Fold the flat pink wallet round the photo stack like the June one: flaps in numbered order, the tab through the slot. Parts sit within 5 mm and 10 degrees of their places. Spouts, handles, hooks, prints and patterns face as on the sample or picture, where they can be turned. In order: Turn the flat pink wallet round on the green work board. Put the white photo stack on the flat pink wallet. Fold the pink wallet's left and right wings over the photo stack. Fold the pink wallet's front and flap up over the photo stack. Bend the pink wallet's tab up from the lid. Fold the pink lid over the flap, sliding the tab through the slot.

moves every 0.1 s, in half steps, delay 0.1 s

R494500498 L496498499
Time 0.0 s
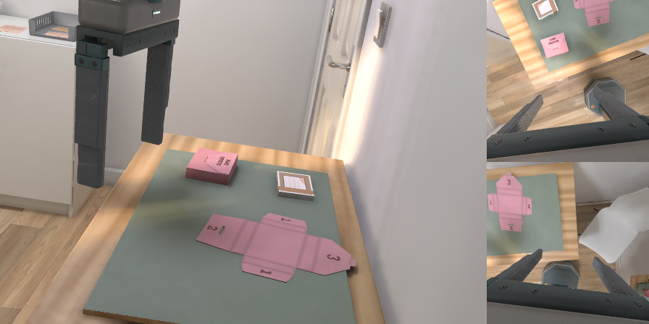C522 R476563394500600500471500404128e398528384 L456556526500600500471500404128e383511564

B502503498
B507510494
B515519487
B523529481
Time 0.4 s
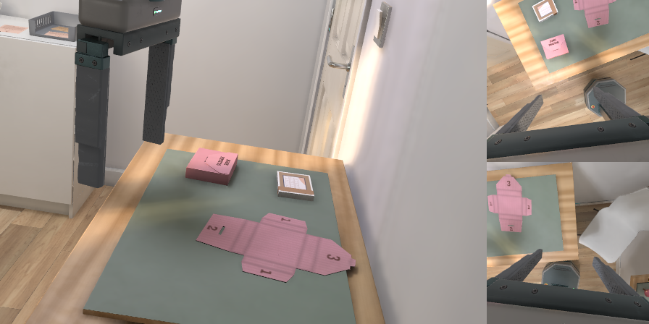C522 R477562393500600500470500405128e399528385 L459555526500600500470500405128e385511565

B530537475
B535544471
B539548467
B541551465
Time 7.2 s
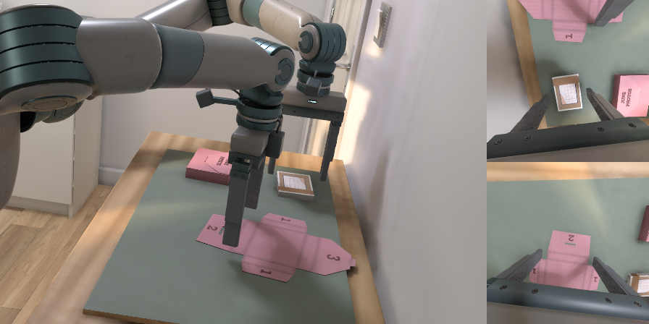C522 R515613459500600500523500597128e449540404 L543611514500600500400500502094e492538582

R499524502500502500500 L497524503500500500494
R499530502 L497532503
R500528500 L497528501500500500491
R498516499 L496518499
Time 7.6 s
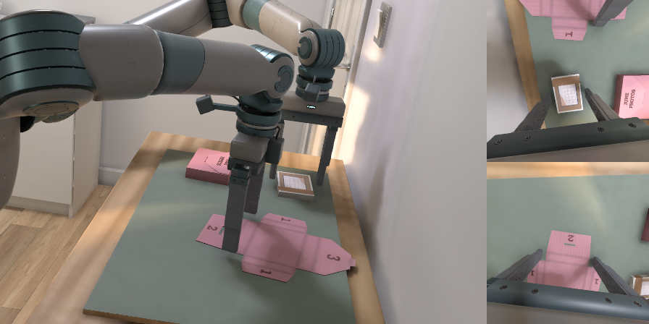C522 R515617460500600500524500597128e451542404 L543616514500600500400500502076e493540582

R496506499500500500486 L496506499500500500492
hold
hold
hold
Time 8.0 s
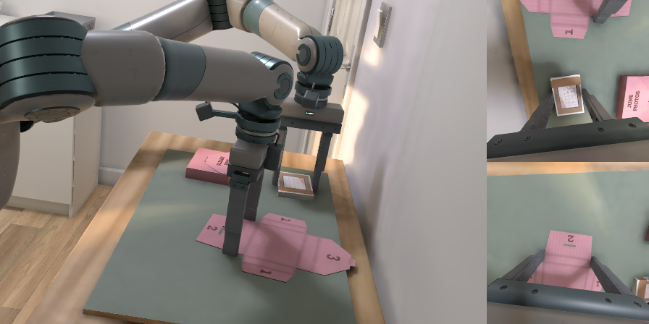C522 R515619460500600500524500597116e451542404 L543617514500600500400500502070e493541582

hold
R498498499
R496496499500498500500 L498494499
R495496496500486500500 L498482499
R489496494501472498500 L496466499
R484496492501454498500 L496448499
R480496489500438500500 L496442499
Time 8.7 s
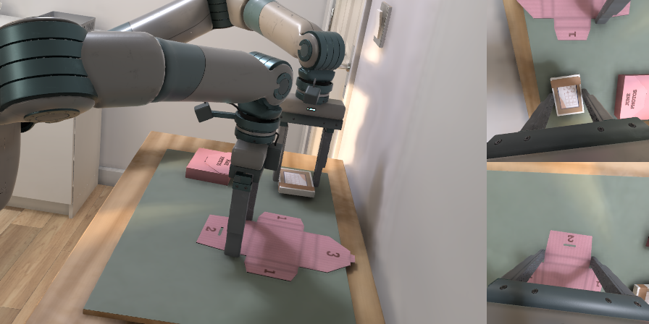C522 R515619459500600500514500599116e451543403 L543614514500600500400500502070e493540582

R478496489500426500500 L497456501
R477498486500420500500 L498476499
R475498487500418500500
R475498485500418500500
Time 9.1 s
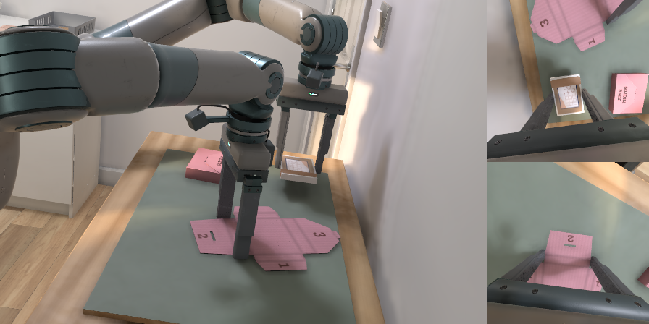C522 R511618457500600500470500595116e450544398 L543608514500600500400500502070e491537582

R475498487500416500500
R475498487500416500500
R475498485500420500500
R477498488500428500500e498508480
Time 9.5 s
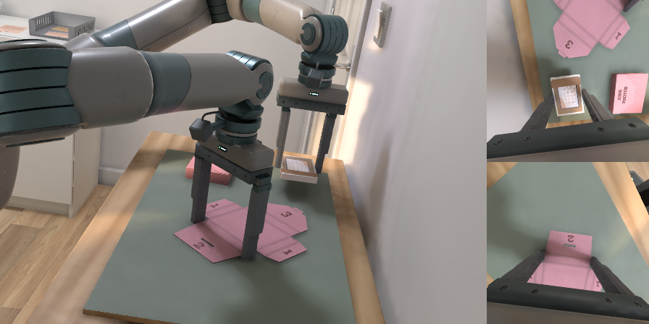C522 R507618455500600500427500569116e450546392 L543608514500600500400500502070e491537582

R482498490500442500500
R485498493500456500500
R491500497500474500500
R494500498500488500513 L494496498501498498500
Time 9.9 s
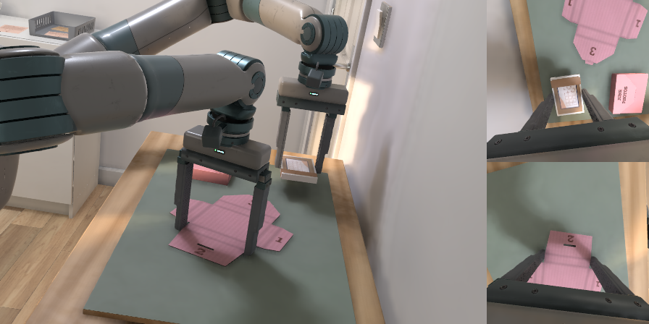C522 R505618453500600500408500540116e449547388 L543608514500600500400500502070e491537582

L487494487501490498500
R494494498 L478490472500480500500
R485478495 L461490447500462500500
R472458489 L447490425500446500500e506460456
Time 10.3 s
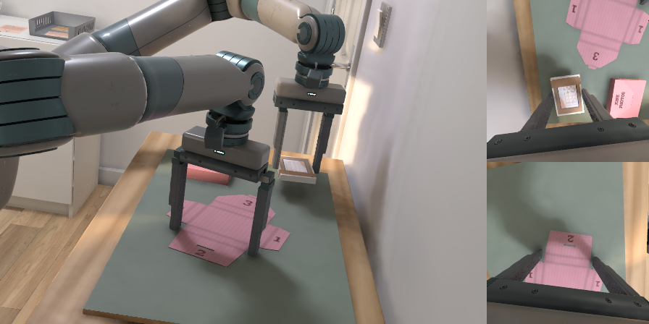C522 R504618453500600500407500537128e449547388 L540607510500600500400500491070e491534579

R446446478 L429494403500428500500
R418448468 L418498386498416499500
R395458461 L409502375498406499500
R384468457500500500460 L408506370498404499500
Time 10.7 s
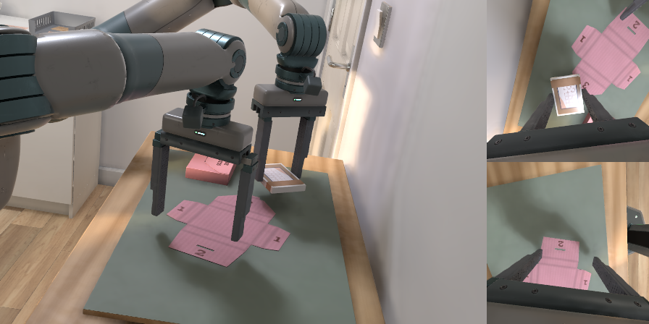C522 R495610449501600500407501537128e444542382 L529607494501600500412501453070e492526571

R388480456499500502460 L412510378497408501500e508448393
R401492463499500502460 L420516391497418501500e523482411
R421504472499500502460 L438520414497436501500e534510435
R441510480499500502460 L455524439497454501500e535518453
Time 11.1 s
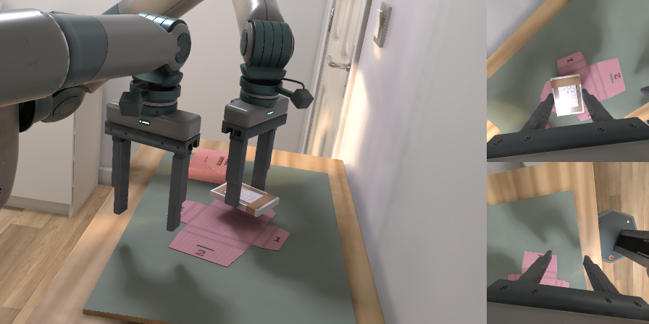C522 R476607442501600500407501537066e435537369 L515609473501600501448501414070e492515553

R464508488499500502487 L474516464497472501500e524518472
hold
hold
hold
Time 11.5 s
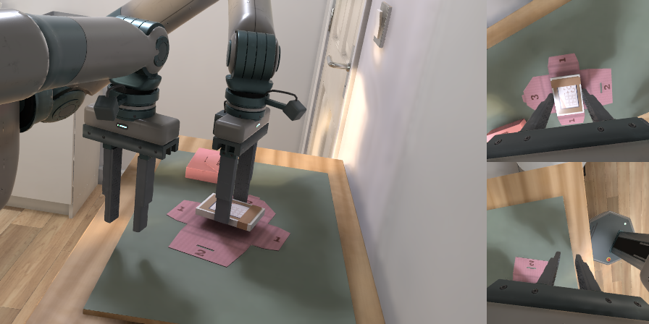C522 R471608440501600500407501537038e432536365 L511612467500600500463500407070e496517546

hold
L498510499e516518501
L497522501e528534505
L497528503e532542506
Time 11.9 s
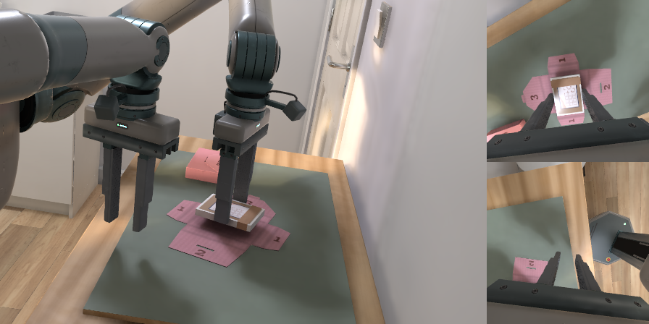C522 R471608440500600500407500537038e432536365 L510614467500600500463500407070e498519547

L497524501e526536504
Le520530503
R496498499 L496506499500498500508
Le511516499
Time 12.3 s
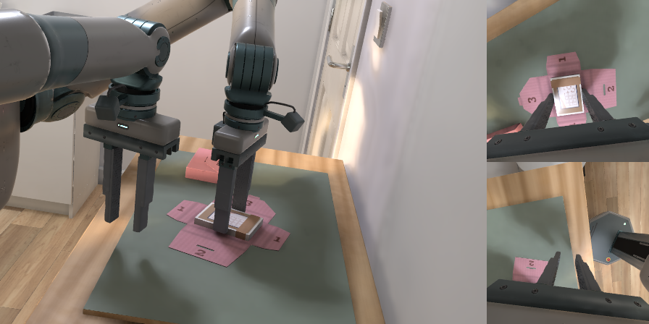C522 R471608440500600500407500537038e432536365 L511617468500600500463500407071e501524548

hold
hold
L498496499500500500506
L498490499
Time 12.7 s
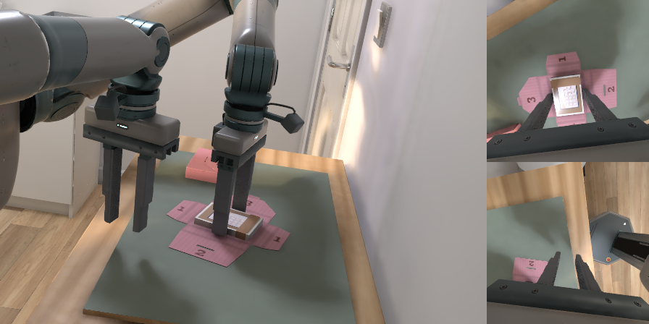C522 R471609440500600500407500537038e432536365 L510618468500600500464500407084e502525549

L500482500500498500500
L511468493501480498500
R497498503500500500462 L524458485501458498500e495484484
R503498516 L540462475500430500500e507498473
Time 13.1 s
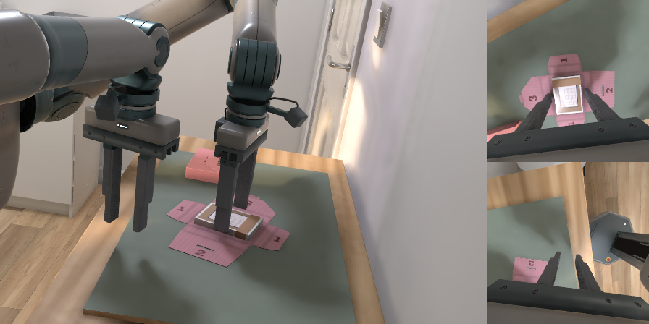C522 R471609440500600500407500537038e432536365 L512614467500600500470500405084e501524549

R510500535500502500500 L549476468500412500460e514506465
R518502565500504500500 L558492465500400500460e522518459
R524504592 L561500463500396500460e522514453
R532510620502506501500 L559506463500394500460e526522454
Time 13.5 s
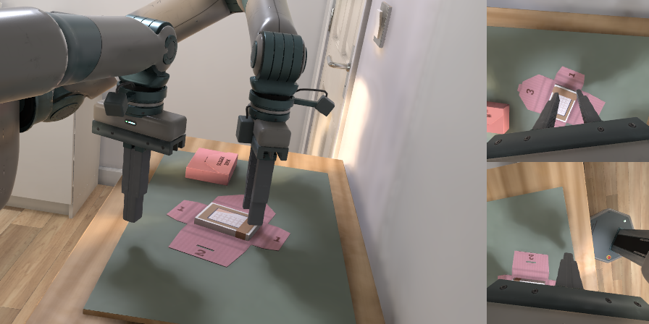C522 R473609447500600499408500539000e435536370 L521610462500600500522500402043e502524544

R537518635503506499500 L559512463499396497470e521516450
R536530632503506499500 L556522464499400497500e519516449
R533538616501506498500 L553530467499408497500e523526455
R523542583 L538534475501430498500e524532466
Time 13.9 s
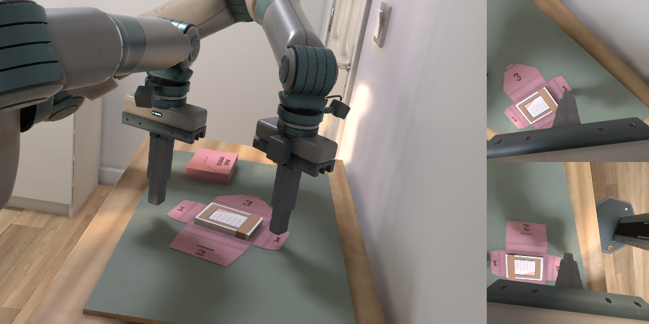C522 R479613470499600500409499541000e445537390 L532613455500600500575500434000e506527535

R513542551 L525536483501454498500
R505528523 L511526491
R499512508 L501512496498492499500
L496504499498498499500
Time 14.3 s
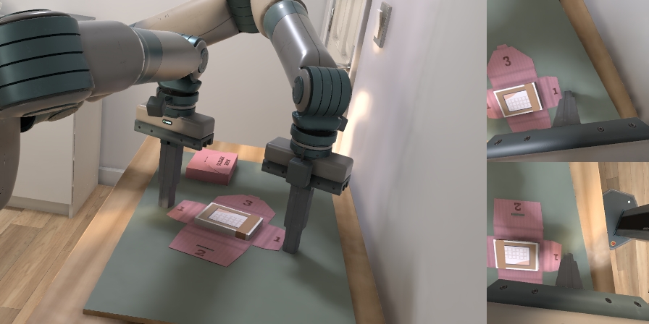C522 R482619479500600500410500543000e449540401 L536619453500600501590500457000e509531530

hold
hold
hold
R507502498 L491502503
R515500494503500499500 L485500506497502501500
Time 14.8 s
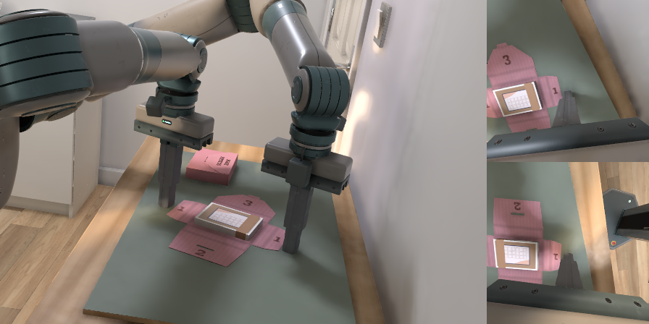C522 R482619479500600500410500543000e449540401 L536619453500600500590500457000e509531531

R516498495515500492500 L485496506487502508500
R510496495530500487500 L488494504472502514500
R504494495540500480500 L493492502462500519500
R504494495541500478500 L491492503458500520500
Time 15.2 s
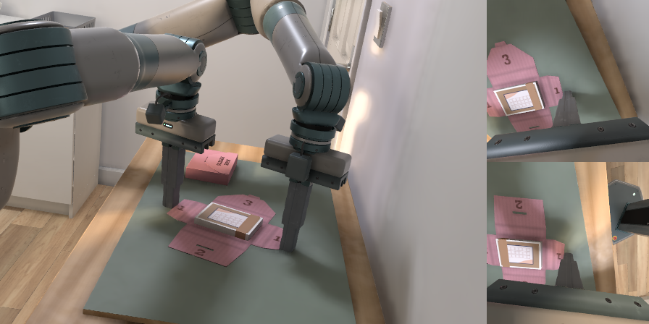C522 R484618479504599511410499543000e449542396 L535618453496599490590499457000e509533536

R509494492535494482500 L487494506465492518500
R512494489525486487500 L483494507472486514500
R513494487518484491500 L482494509482484511500
R513492487511488491500 L483492507489490509500
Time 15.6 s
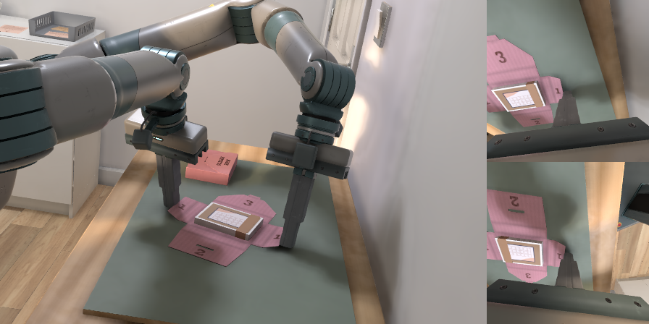C522 R485617479511594531407499537000e446548380 L534617453489594469593499463000e510540551

R508488490509494492500 L487490506491494508500
R505486491509498492500 L491488503492498506500
R507486492511500493500 L491488503489500507500
R508486490513500494500 L488488504487502506500
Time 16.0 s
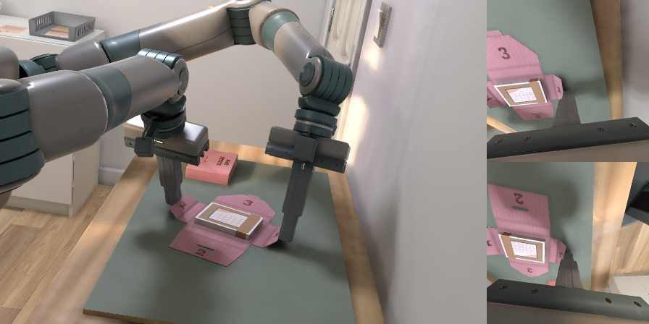C522 R485616478513592538406499533000e445552374 L534615454488592462595499467000e509542557

R512486489515500492500 L485488506485502508500
R512488489515502492500 L483488507483502507500
R515492488517504493500e487524464 L480490508484504505500
R514492490515504492500 L479490508485506506500
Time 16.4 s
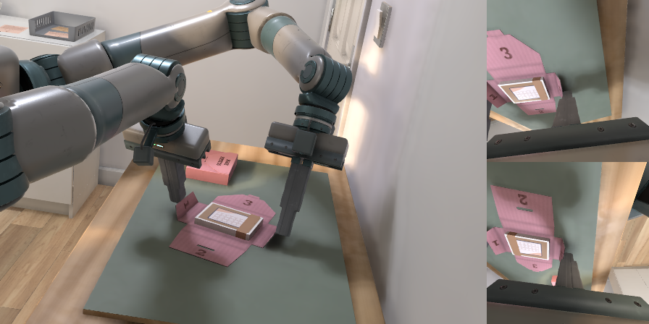C522 R488613477516587546406500534000e443556369 L532613455484587453594500467000e508546563

R516488491515504494500 L478488510487506506500
R518484491512504496500 L477484507488506504500
R523482489508504496500 L474482508
R525484489 L470484509e494510519
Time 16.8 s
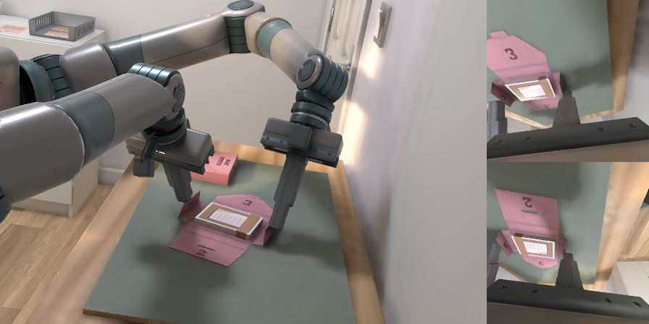C522 R491612475520582553407499536000e441559363 L529612456480582447593500464000e507550569

R525490489 L466490512
R525500487 L466498512
R525508489 L469506511
R520512490 L476512509
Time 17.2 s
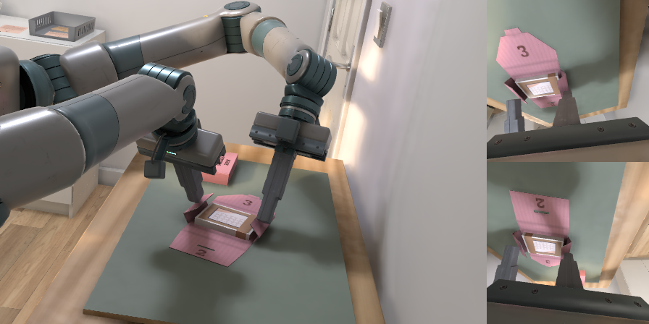C522 R496610474521582554407500537000e441560363 L523610458480582446593499463000e505551573

R513510494 L484510505
hold
hold
hold
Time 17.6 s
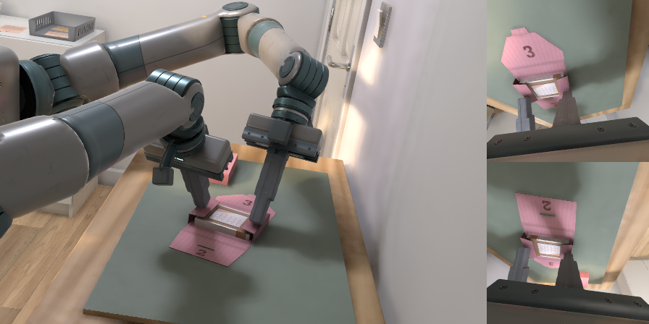C522 R498612473521582554407500537000e442562363 L521612459480582446593499463000e504552575

hold
hold
hold
L501496511499500504520
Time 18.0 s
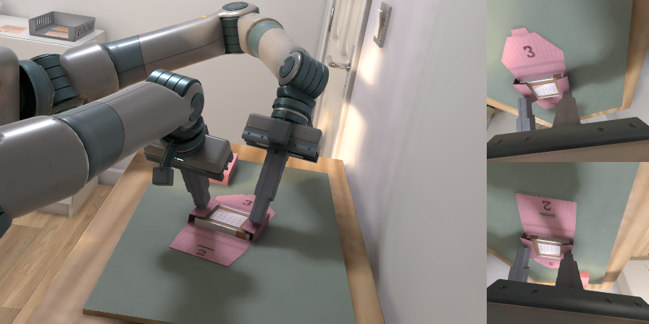C522 R498612473521582554407500537000e442562363 L521612459479582446593499463000e504552575

L504490520498500506540
L504490533492500512540
L499490540489498515540
L489498545485498518540
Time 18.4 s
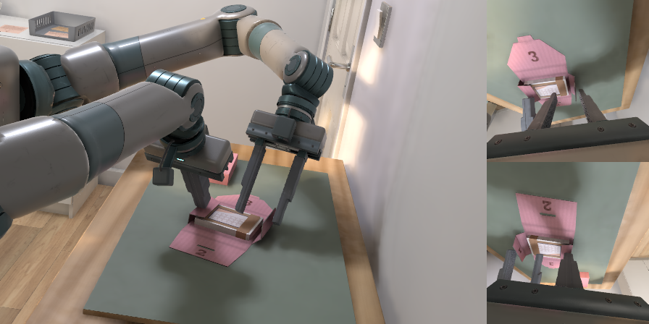C522 R498612472521582554407500537000e442562363 L522611463476579444593503463070e503554577

L481500544484498518540
L470504539487500515533e473532548
L464504532491500509500
L461502523
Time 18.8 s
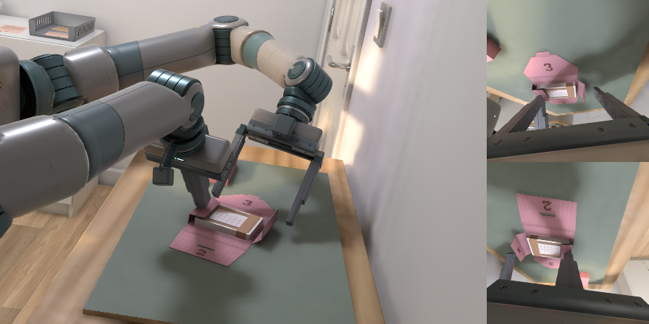C522 R498612472521582553407500537000e441562363 L519611471469571437593509464128e499562586

L461502516
L471508511499500496500
L481520506499500491500
L491526503496500488500
